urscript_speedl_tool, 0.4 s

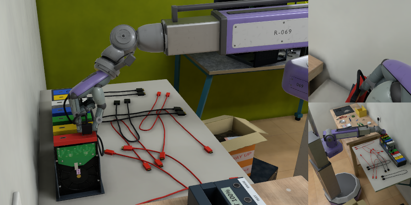R -151 420 743, 10 93 -36, -93 -4 -36, 0, tips 19 35 122, 15 68 123, 7 32 70, -8 29 63, -17 31 56. Base. Camera 604, 1 43 90, 100 -2 0

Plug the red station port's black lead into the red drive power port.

speedl(in_tool([-0.002, -0.002, 0.002, 0.14, 0.01, 0.06]), a=5)
rq_move(255)
set_thumb([0.000, 0.000, 0.000])
set_index([0.000, 0.000, 0.000])
set_middle([0.000, 0.000, 0.000])
set_ring([0.000, 0.000, 0.000])
set_little([0.000, 0.000, 0.000])
set_base([0.000, 0.000, 0.000])
